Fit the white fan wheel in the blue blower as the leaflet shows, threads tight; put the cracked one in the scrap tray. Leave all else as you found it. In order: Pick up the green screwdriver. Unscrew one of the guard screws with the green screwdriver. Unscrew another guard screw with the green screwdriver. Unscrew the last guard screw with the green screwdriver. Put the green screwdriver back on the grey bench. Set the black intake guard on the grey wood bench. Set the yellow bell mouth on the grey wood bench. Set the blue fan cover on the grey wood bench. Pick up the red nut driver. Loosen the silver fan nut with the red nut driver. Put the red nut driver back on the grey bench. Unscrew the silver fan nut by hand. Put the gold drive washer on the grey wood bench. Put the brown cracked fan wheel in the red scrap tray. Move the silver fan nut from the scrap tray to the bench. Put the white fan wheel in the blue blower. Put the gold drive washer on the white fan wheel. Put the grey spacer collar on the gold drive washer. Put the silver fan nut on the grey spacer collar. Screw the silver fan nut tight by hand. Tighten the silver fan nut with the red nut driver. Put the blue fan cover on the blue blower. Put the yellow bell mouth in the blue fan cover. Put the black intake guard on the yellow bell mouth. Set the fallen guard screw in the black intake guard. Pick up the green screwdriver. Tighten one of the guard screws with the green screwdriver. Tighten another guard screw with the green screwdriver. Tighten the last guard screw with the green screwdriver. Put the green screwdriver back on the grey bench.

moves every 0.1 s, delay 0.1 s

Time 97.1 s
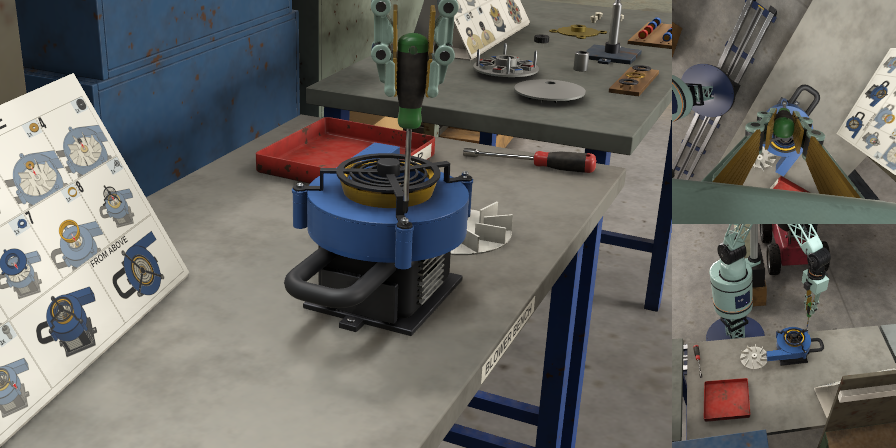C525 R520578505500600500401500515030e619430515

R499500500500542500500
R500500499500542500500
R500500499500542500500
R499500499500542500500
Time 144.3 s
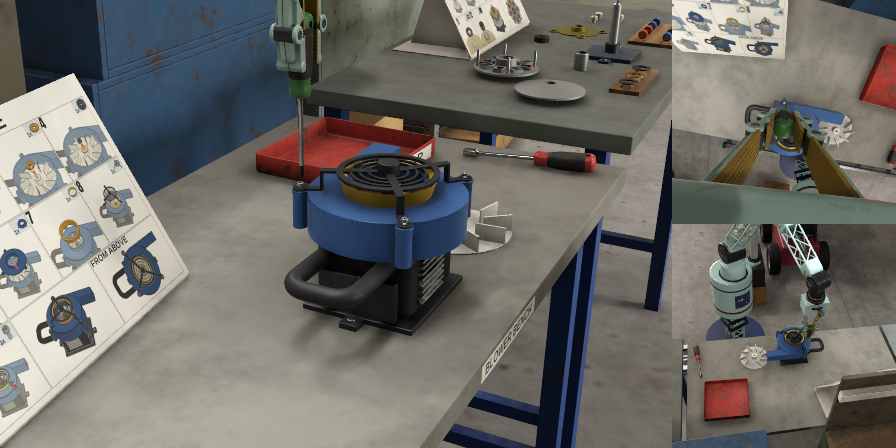C525 R490579534500600500549500587030e596444528

R499500501500542500500
R500500501500542500500
R500500501500542500500
R500500500500542500500
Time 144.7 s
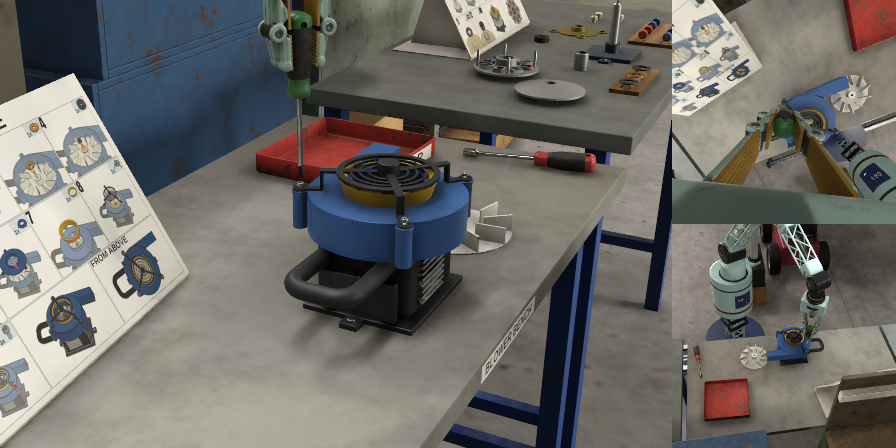C525 R489579534501600500590500543030e596444528

R500500500500542500500
R500503501501542500500
R500507501501542500500
R500508500500534500500
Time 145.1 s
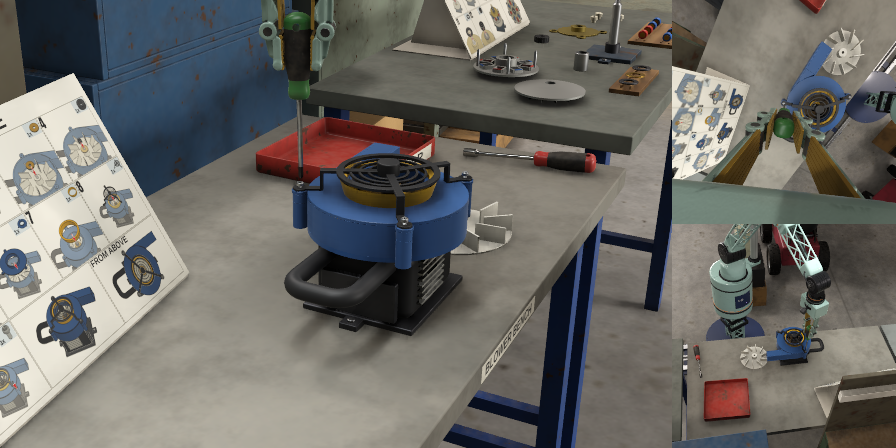C525 R489580534500600500599500483030e595444528

R500505500500504500500
R500501500500474500500
R500501499500460500500
R500501499500458500500
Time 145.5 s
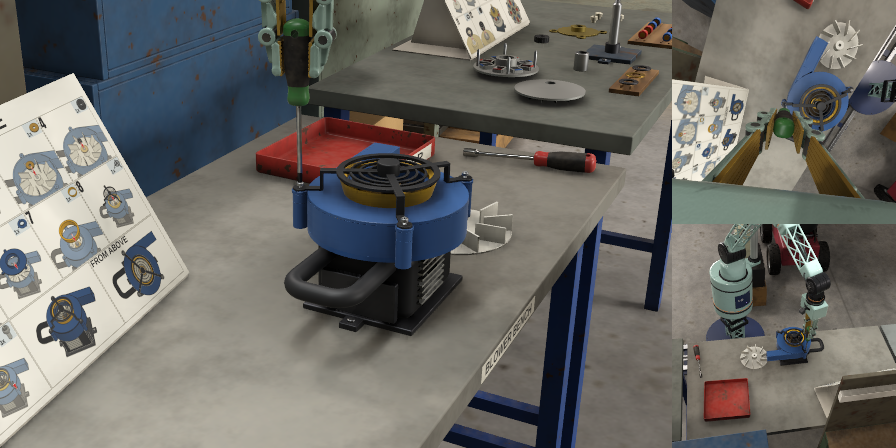C525 R489581534500600500599500487030e595445528

R501501499500457500500
R500501499500457499500
R500501499500457499500
R500501500500458499500
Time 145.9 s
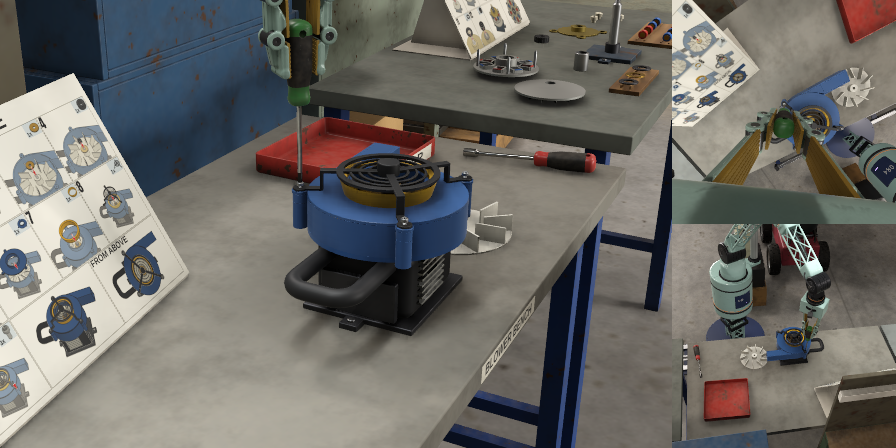C525 R489581534500600500588500548030e595444528

R501501500499458500500
R501501500499458500500
R501501499500458499500
R501501499500458499500
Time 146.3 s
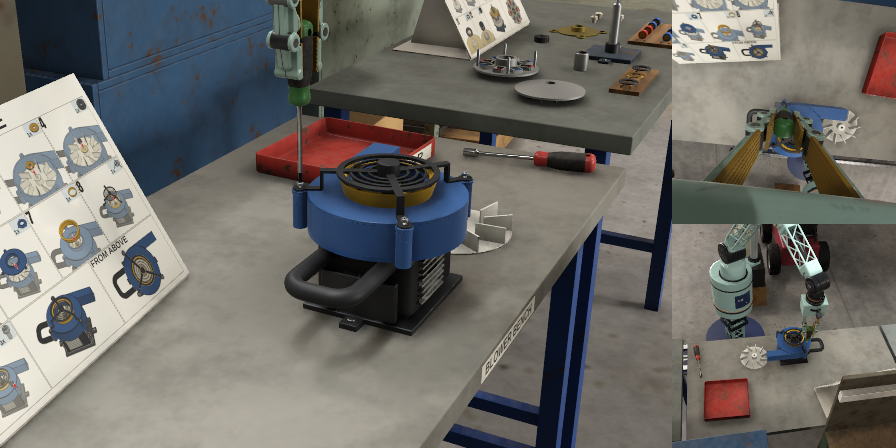C525 R489581534500600500544500590030e595444528

R501501500500458499500
R501501500499458499500
R501501500499458499500
R501501500500458499500
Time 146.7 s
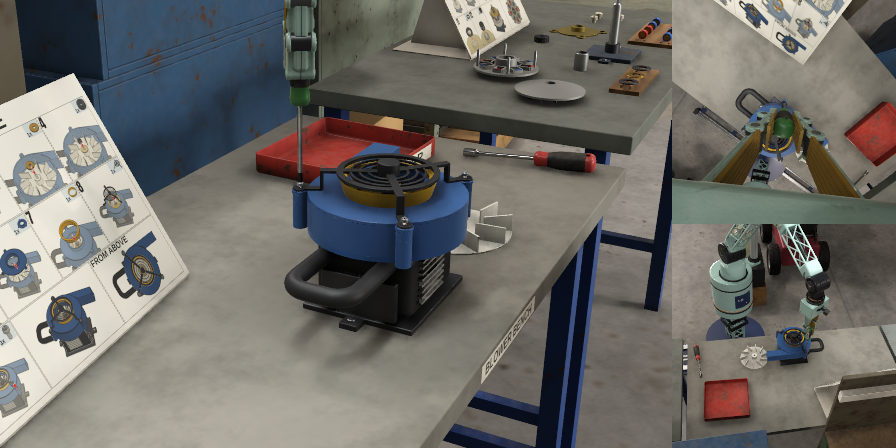C525 R490581534500600500485500599030e595444528

R502501500500458499500
R501501500500458499500
R501501500500458499500
R501501501500458499500
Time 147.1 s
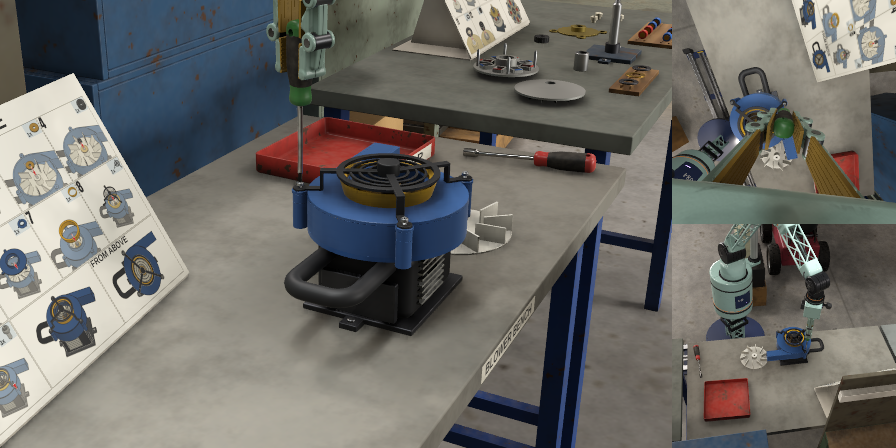C525 R490581534499600500430500572030e596444528

R501501501500458499500
R501501501500458499500
R500501500500458499500
R500501500501458499500
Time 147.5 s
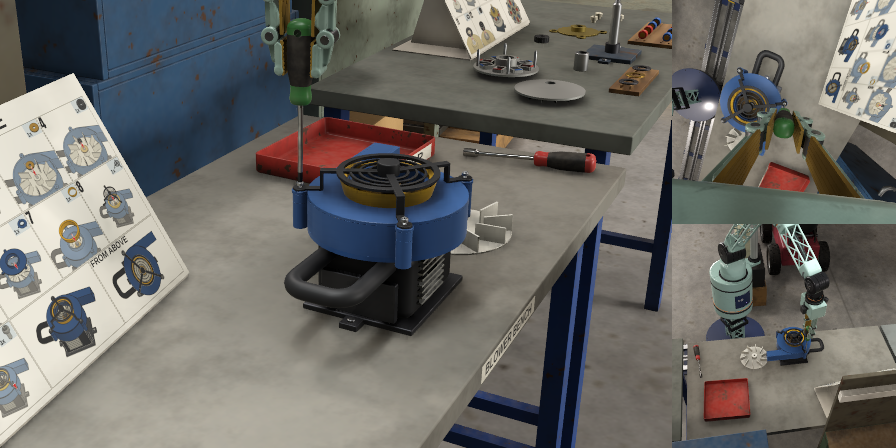C525 R490581534499600500402499519030e596444528

R500501500501458499500
R501501501500458499500
R501501501500458499500
R500501501500458499500
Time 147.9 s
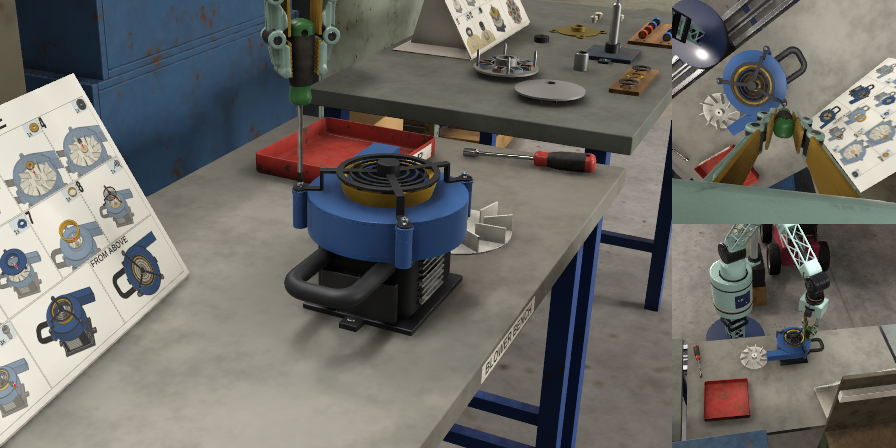C525 R490581534499600500409499459030e596444528

R500501500501458499500
R500501501501458499500
R500501501500458499500
R500501501500463499500
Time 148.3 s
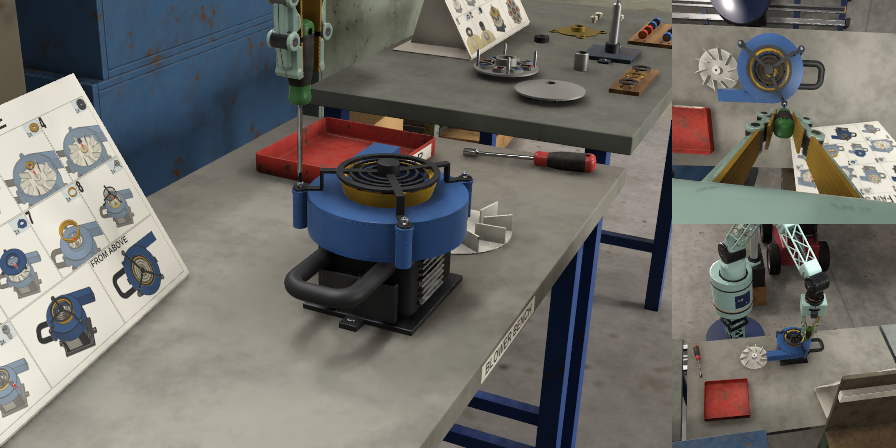C525 R490581534499600500449499414030e596444528

R500501500501478499500
hold
R500501500
hold
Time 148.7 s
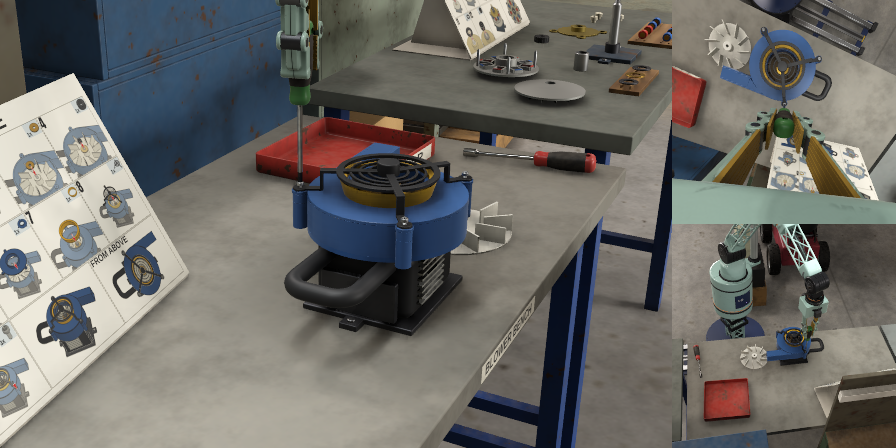C525 R490581534499600500474500403030e596444528

hold
R500496500
R500491500
R500491500
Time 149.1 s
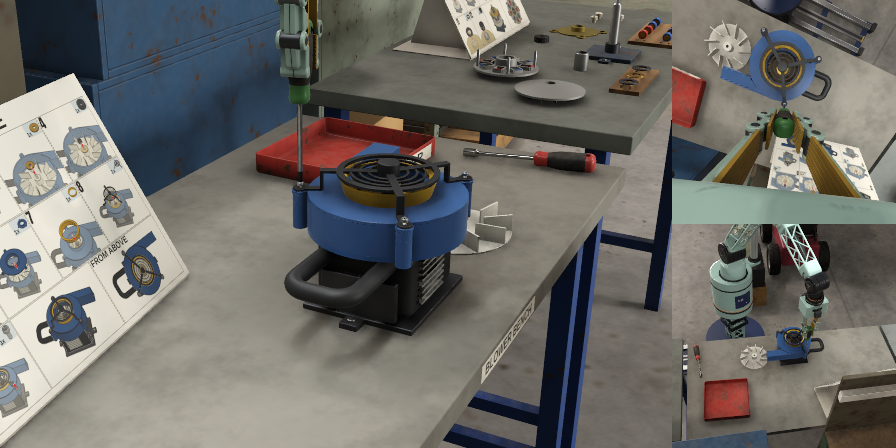C525 R490580535500600500474500403030e596444528

R500496500500503500500
R500500500500517500500
R501500500500533500500
R501499500500541500500
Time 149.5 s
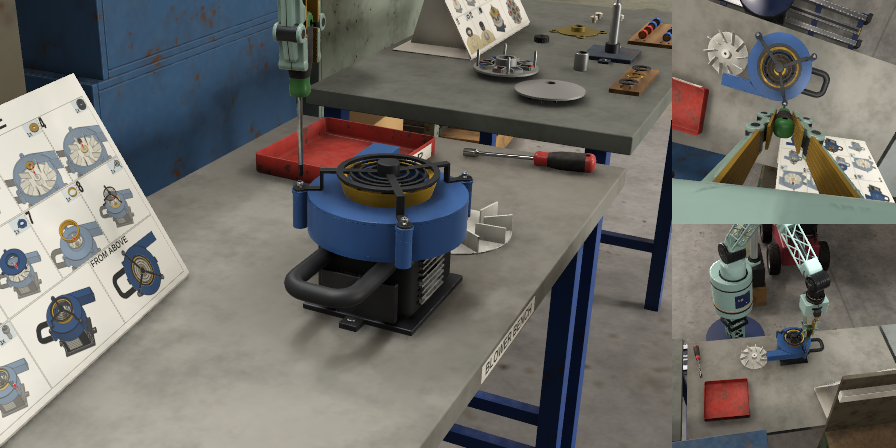C525 R490579535500600500459500409030e596444528

R500499499500542500500
R500500499500542500500
R500500499500542500500
R500500500500541500500
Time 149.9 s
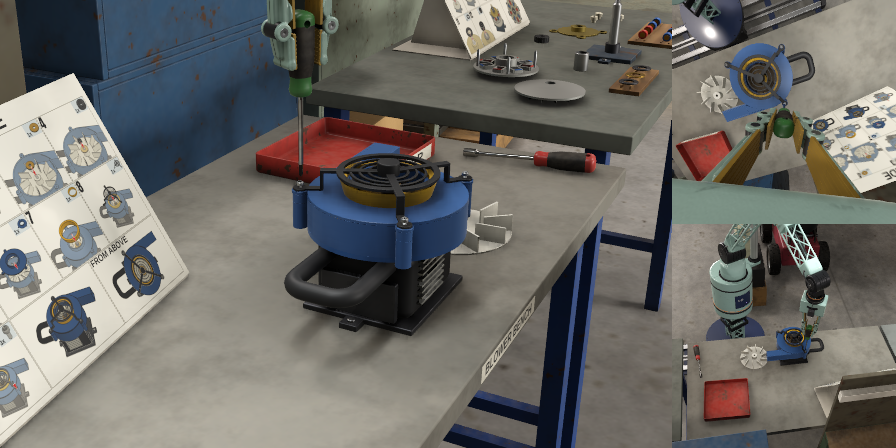C525 R490579534500600500414500450030e596443528

R500499500500541500500
R500500499500542500500
R501500499500542500500
R500500499500542500500
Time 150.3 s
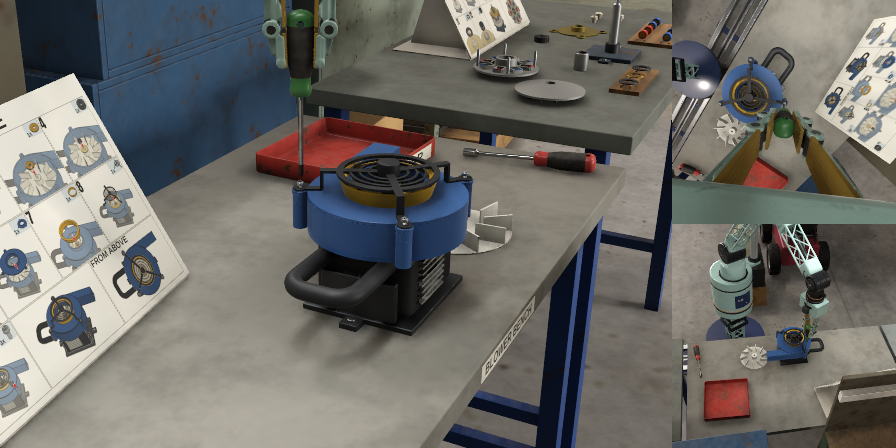C525 R490579534500600500400500508030e596443528

R500499499500542500500
R500500499500543499500
R500500500500542500500
R499500500500542500500
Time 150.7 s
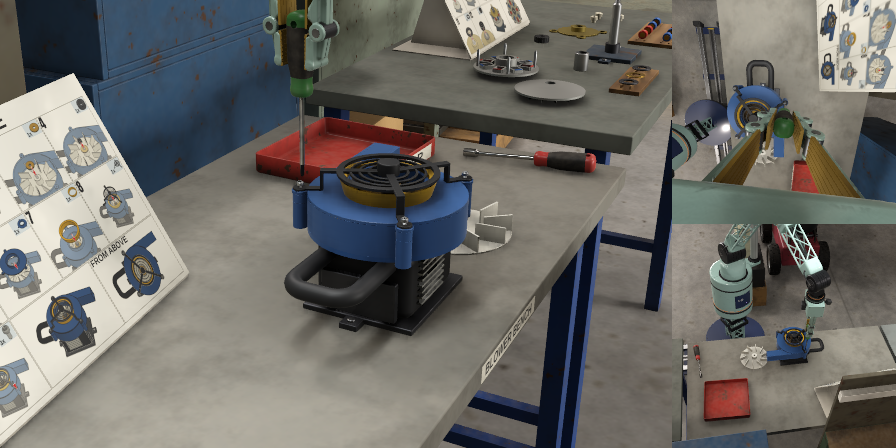C525 R490579534501600500423500564030e596443528

R499499500500542500500
R499500500500542500500
R499500500500542500500
R499500500500542500500
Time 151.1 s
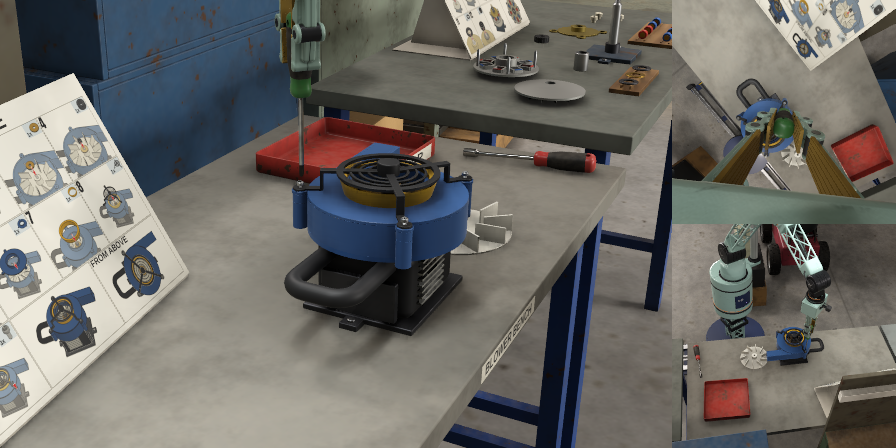C525 R490579534500600500474500597030e596444528

R499500500500542500500
R500500500500542500500
R500499500500542500500
R499499500500542500500
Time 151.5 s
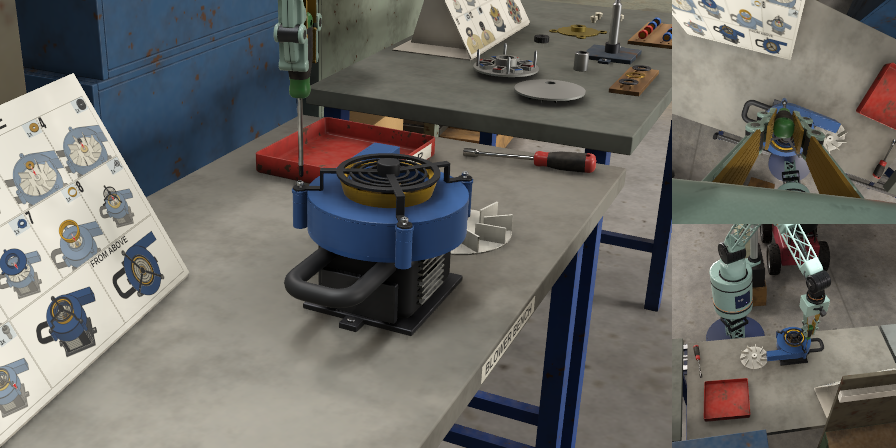C525 R489579534500600500535500594030e596444528

R499500500500542500500
R500500500500542500500
R500500501500542500500
R500500501500542500500
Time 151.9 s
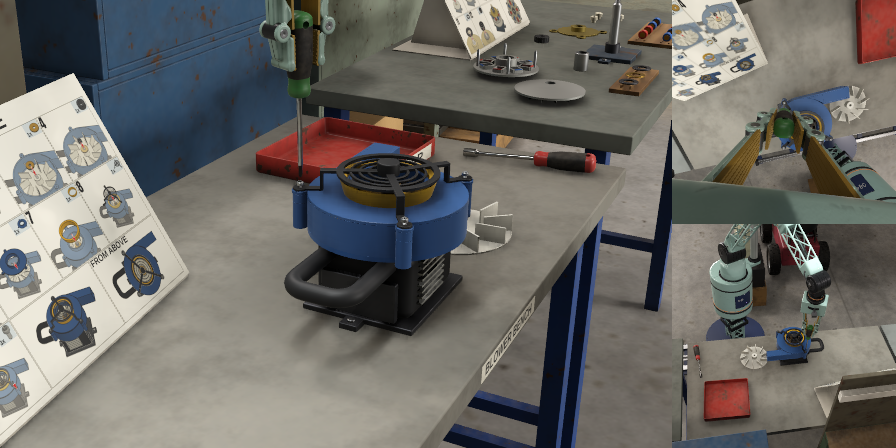C525 R489579534500600500582500557030e596444528

R499500501500542500500
R500500500500542500500
R500503500500542500500
R500507501500542500500
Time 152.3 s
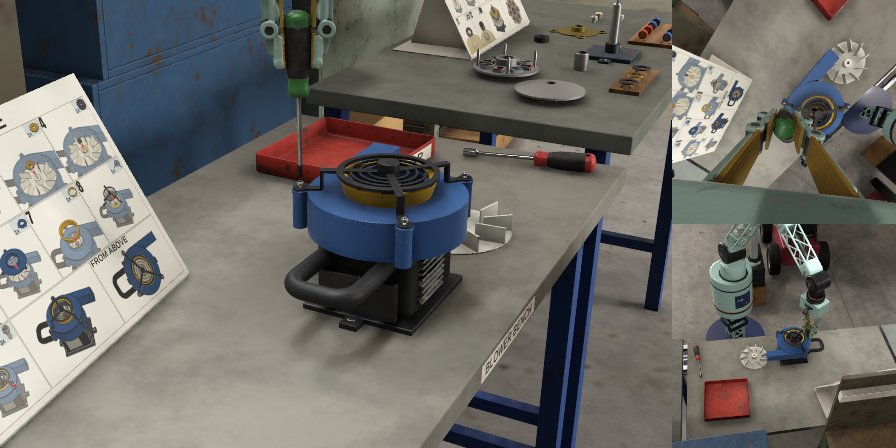C525 R489579534500600500600500499030e596444528

R500508501500534500500
R500505500500505500500
R500501499500475500500
R500501499500459500500
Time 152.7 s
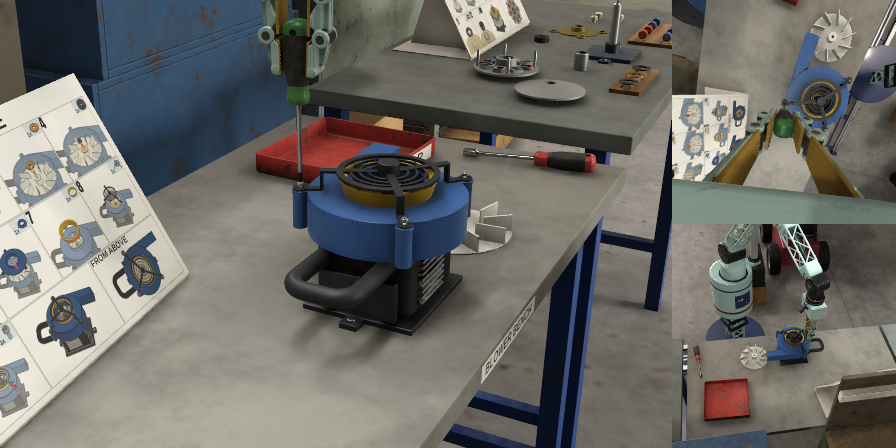C525 R489581534500600500596500472030e595445528

R500501499500457500500
R501501499500458500500
R500501499500458500500
R500501500500458499500
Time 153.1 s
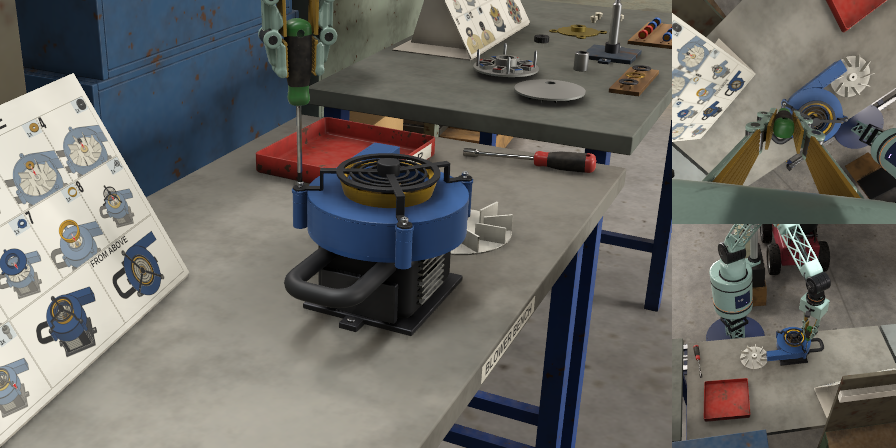C525 R489581534500600500594500533030e595444528

R500501500500458499500
R501501500500458500500
R502500500500458500500
R501500500500458499500
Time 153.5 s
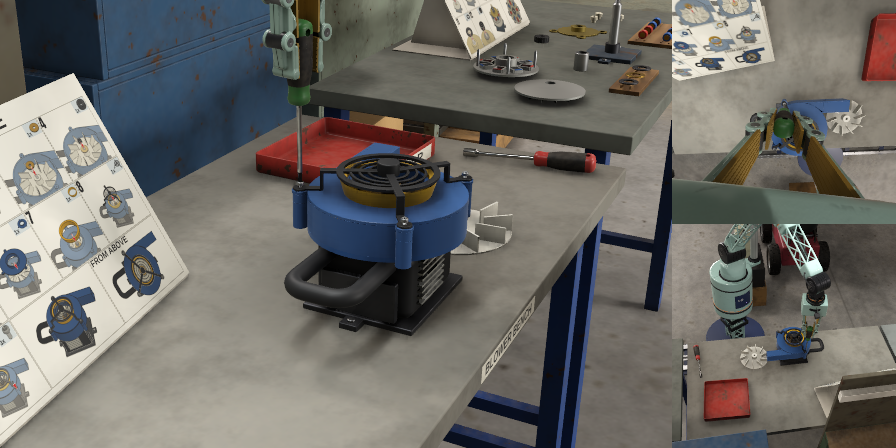C525 R489581534499600500557500582030e595444528

R500500500500458499500
R501500500500458499500
R501500500500458500500
R501500500500458500500
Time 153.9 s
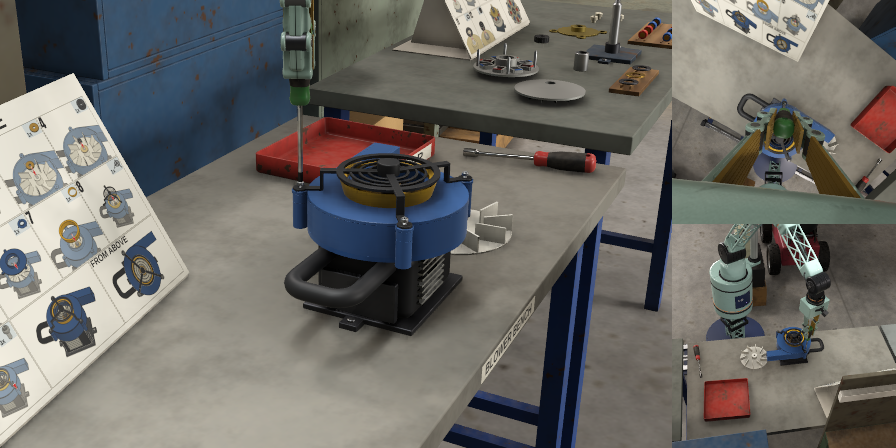C525 R490581534500600500500500600030e595444528

R501500500500458500500
R501500500500459499500
R501500500500459499500
R500500500500458499500
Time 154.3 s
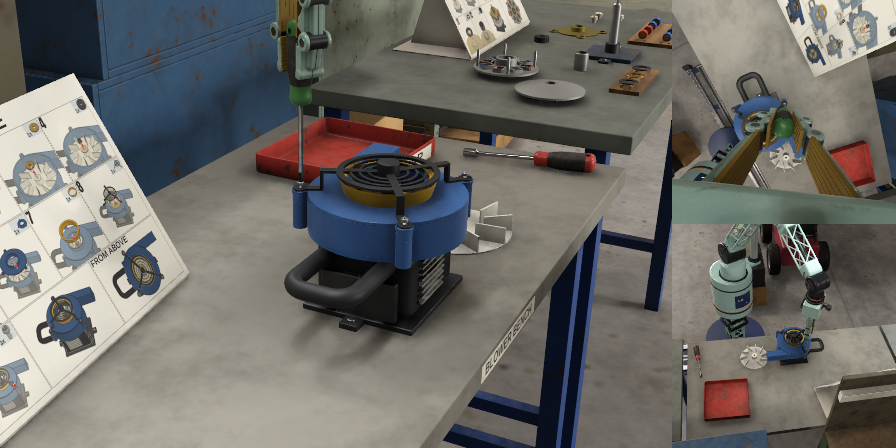C525 R490581534500600500443500582030e596444528

R501500501500458499500
R501500501500458499500
R501500501500458499500
R501500500500458499500
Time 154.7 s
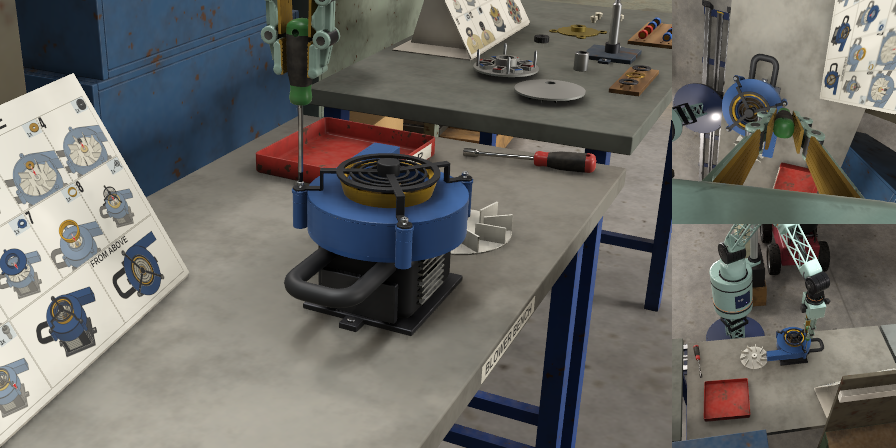C525 R490581534500600500406500534030e596444528

R500500500500458499500
R500500501500458499500
R500500501500458499500
R500500501500458499500
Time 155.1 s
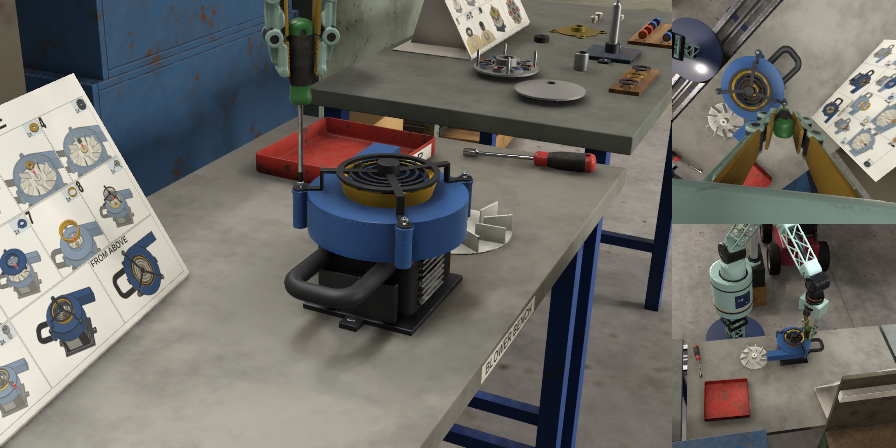C525 R490581534500600500404500473030e596444528

R500500500500458499500
R500500500500458499500
R500500500500458499500
R500500501500458500500
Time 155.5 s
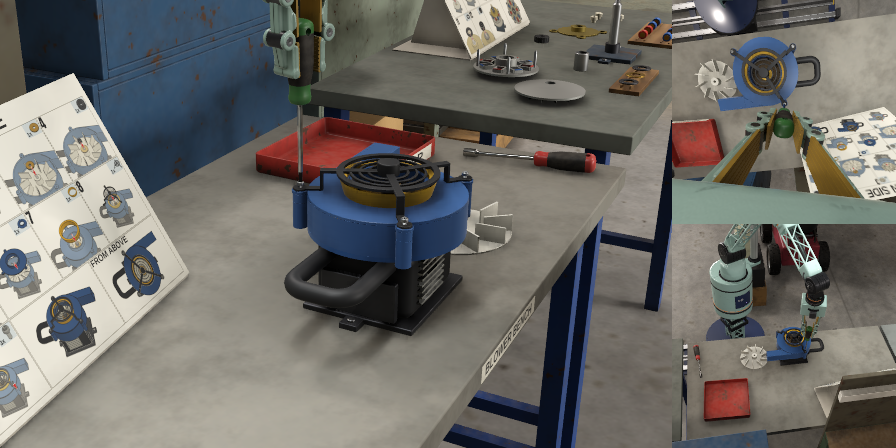C525 R490581534500600500437500423030e595444528

R500500501500463500500
R500500500500479499500
R500500500
R500500500501500499500
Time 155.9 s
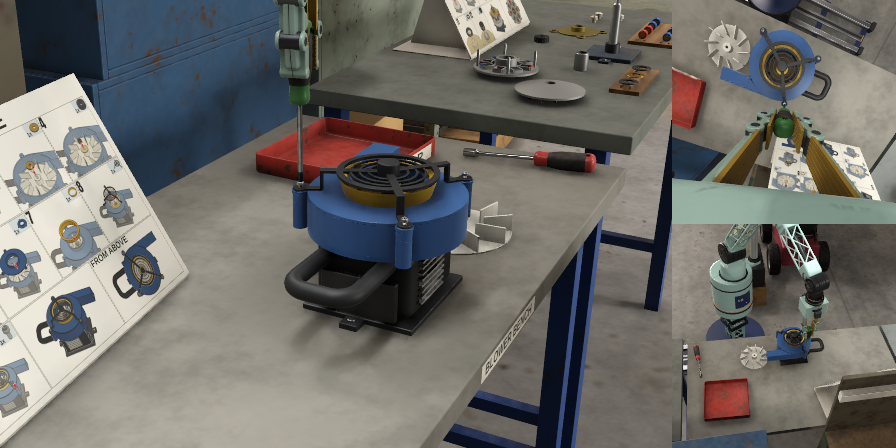C525 R490581535500600499474499404030e595444528

hold
hold
R501496500
R501493500
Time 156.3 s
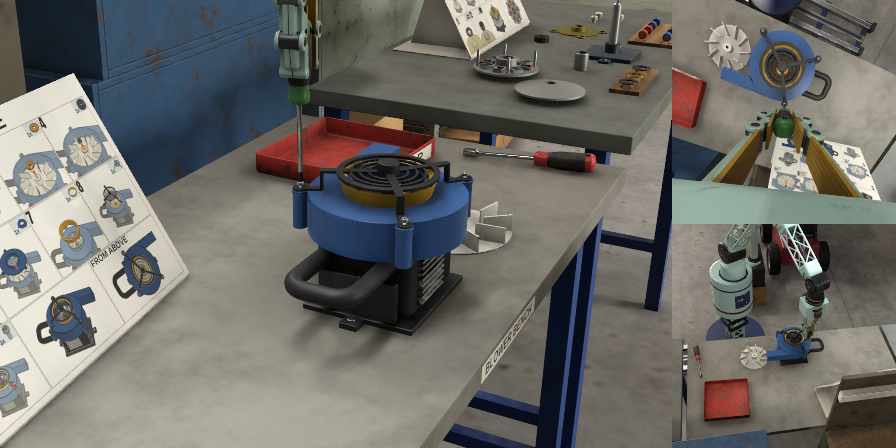C525 R490581535500600500473500404030e595444528

R501490500
R501489502500501500500
R505484510500509500500
R512480521500519500500
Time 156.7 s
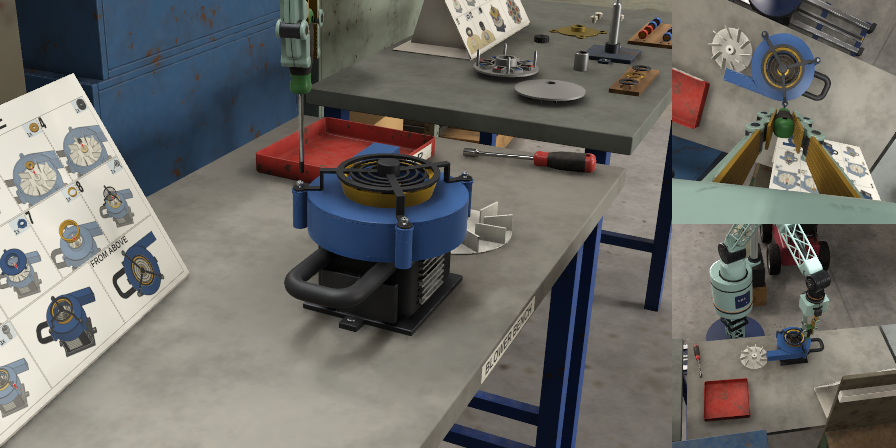C525 R490577535501600500472500404030e597443528

R519485532500530500500
R523495540500536500500
R525502543500539499500
R525504544500540499500
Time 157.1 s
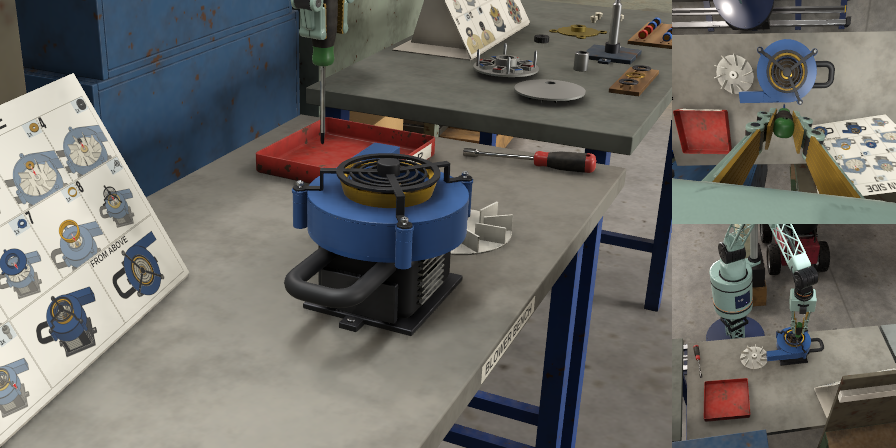C525 R498572549500600499433499426030e604439533

R525506544501540499500
R526508543502539499500
R526508543502539499500
R525509543502540498500
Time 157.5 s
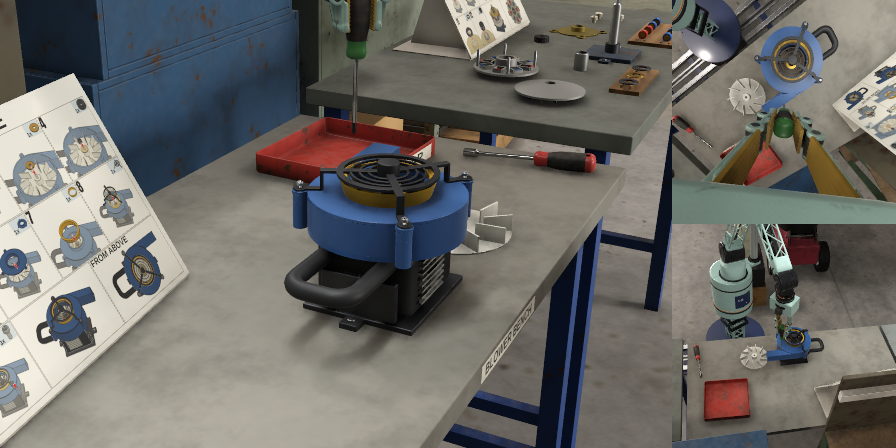C525 R509575566499600499403499475030e610436541

R525508543501540498500
R525509543501539499500
R526513543502539499500
R525517543502539499500
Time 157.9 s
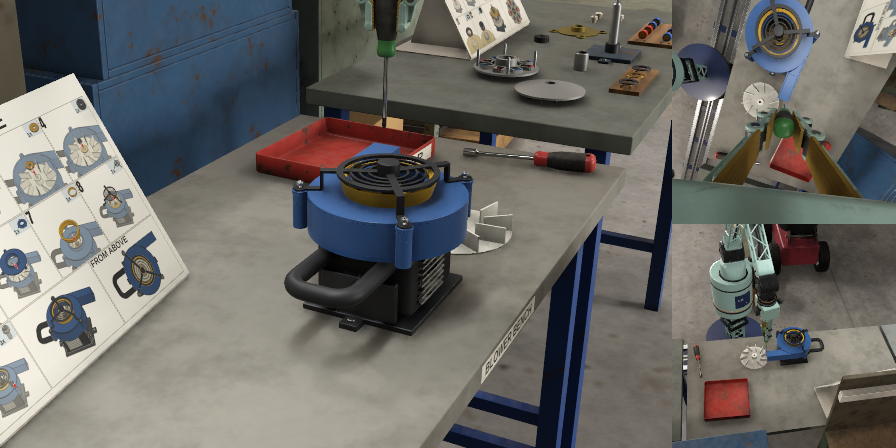C525 R520579584500600499405500532030e615435549

R525522543502540499500
R525524543502540499500
R526525543502540499500
R525525543501539499500
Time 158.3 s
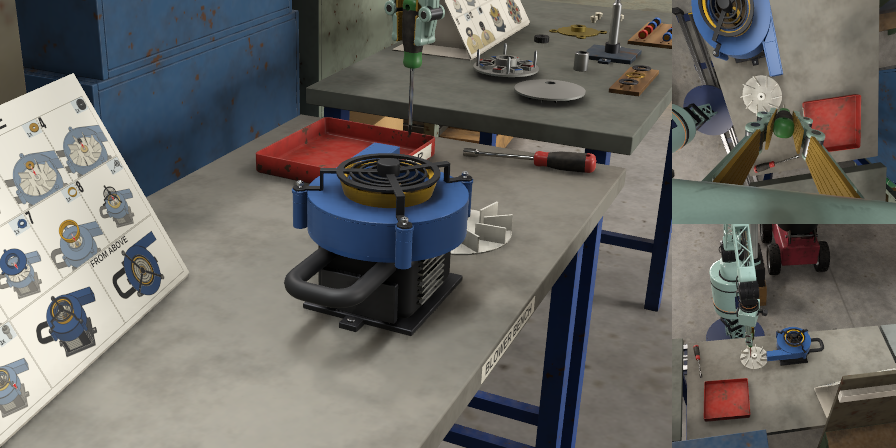C525 R531588602500600499439501579030e617436558

R526525543502539499500
R525526543502539499500
R525525543502540499500
R525526543502540500500
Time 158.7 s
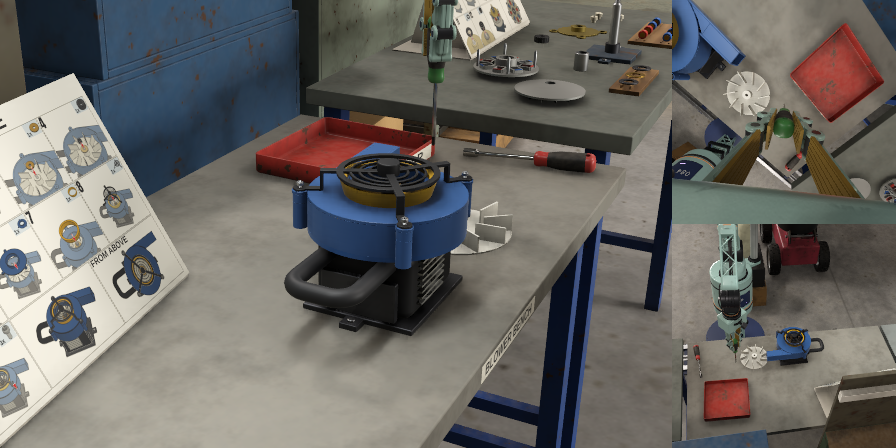C525 R542599619500600499492502600030e617439569

R524525541502538500500
R522524537502534499500
R516525526502523499500
R508525514502512499500
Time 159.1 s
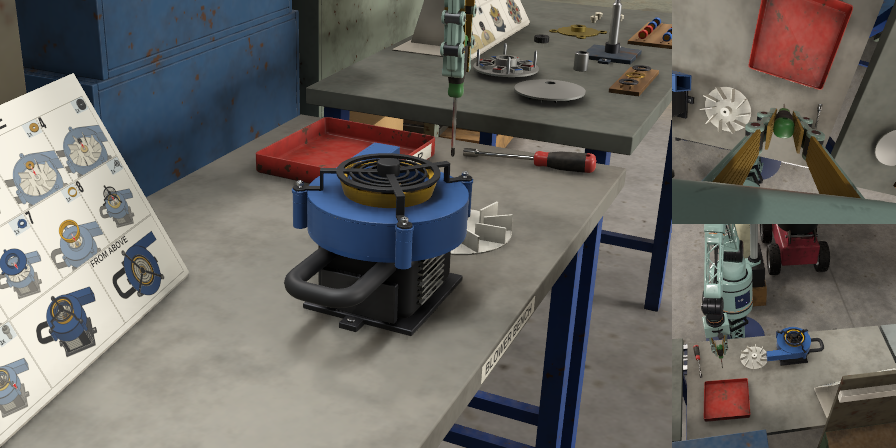C525 R552610636500600498543501590030e618443581

R503522504
R501518500
R509511494501500500500
R518506489
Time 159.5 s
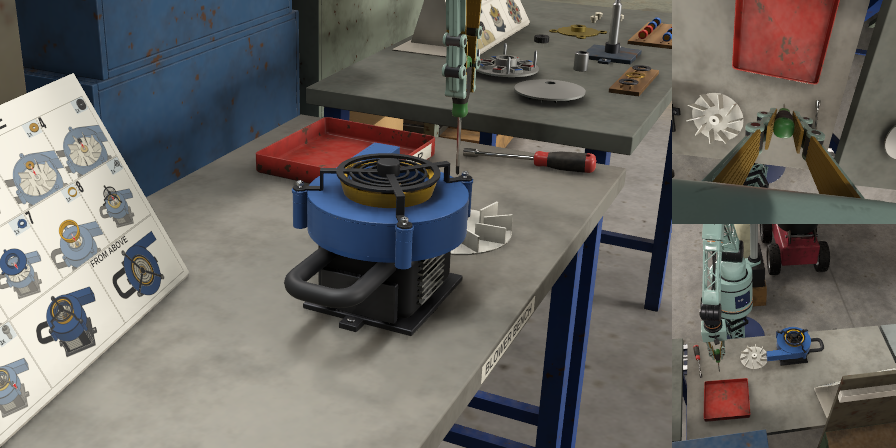C525 R554618637501600500548500588030e615447586

R529507484
R536512481
R539518479
R538524480
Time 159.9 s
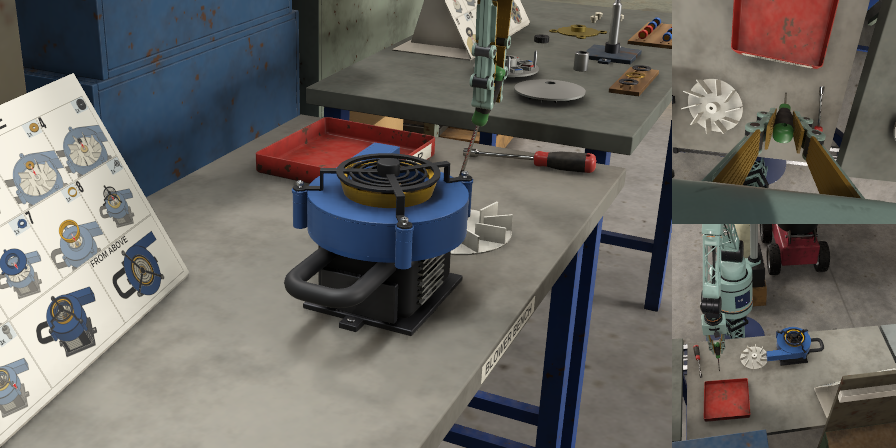C525 R566621631499600502549499587031e620443583

R534529482
R531532483
R527534485
R524537487
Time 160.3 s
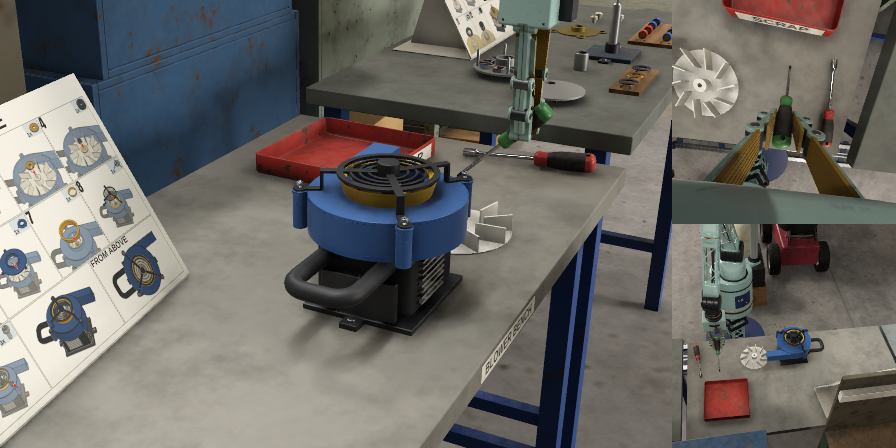C525 R580633623499600501549500587031e621443585

R519538490
R514537493
R509530495
R505521497
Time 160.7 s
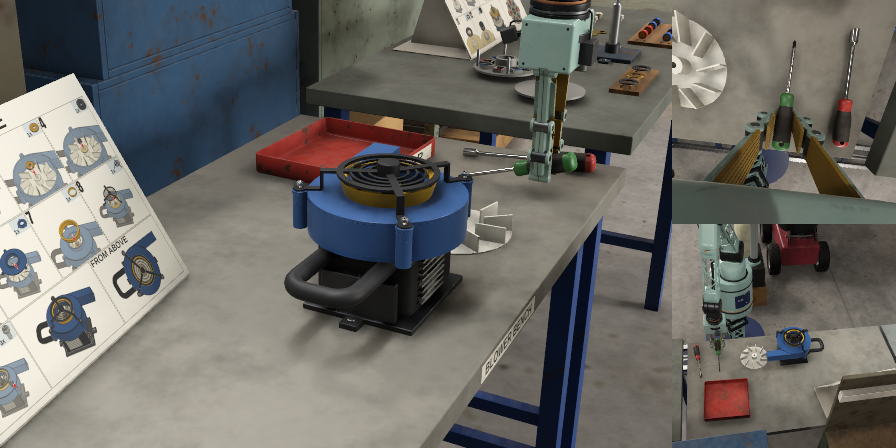C525 R587648619500600501549500587031e615451592

R503510498
hold
R500500500499500499500
hold
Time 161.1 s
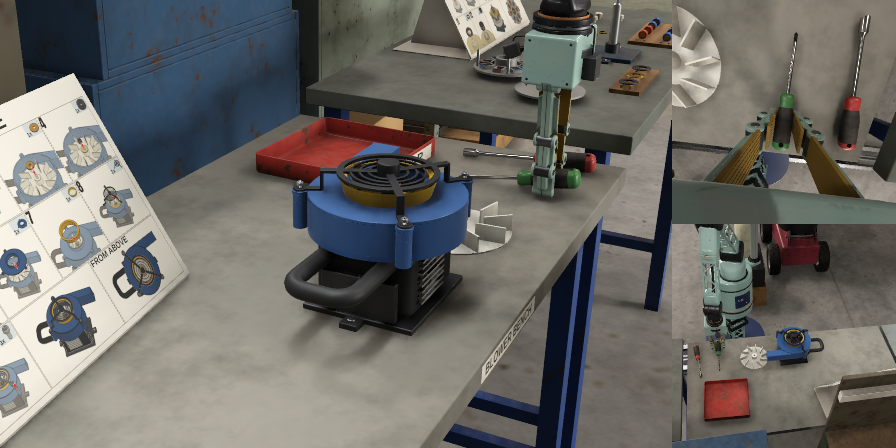C525 R588652618500600501549499587030e611454596

hold
R500500500500500500514
hold
hold
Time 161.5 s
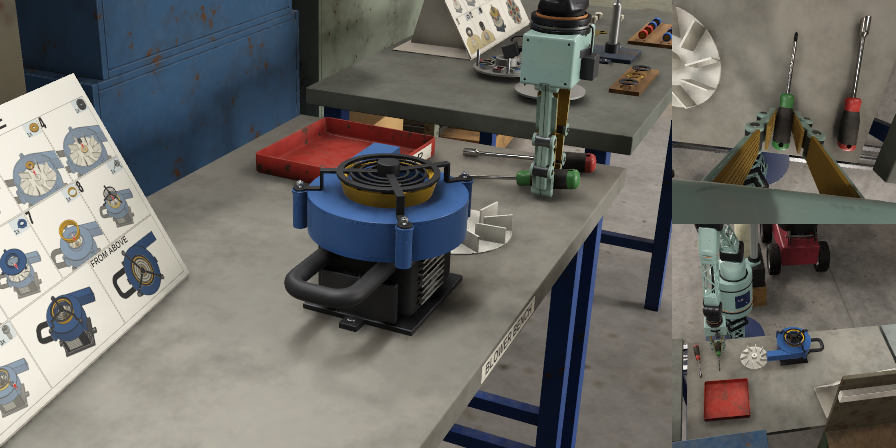C525 R588652619500600500549500587037e611455596

hold
R500498500
R500489500
R500481500
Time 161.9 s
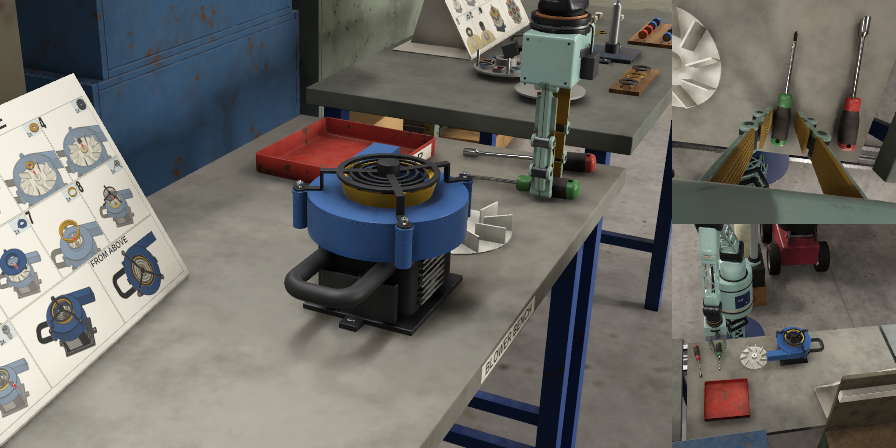C525 R588652619501600500549500587044e611454596

R501481500
R499485498
R493481491500499500500
R485473481500497500500
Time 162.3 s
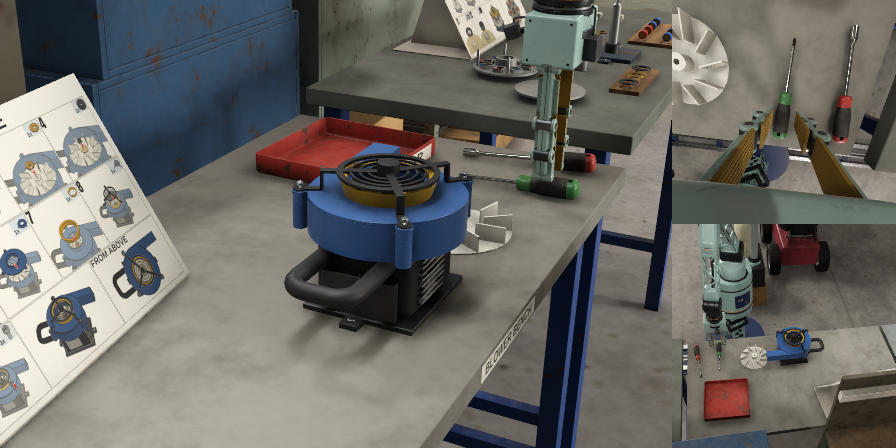C525 R587644618500600500548500587044e616449591

R476471470500496500500
R470474463499495500500
R468476459499494500500
R468476459499494500500
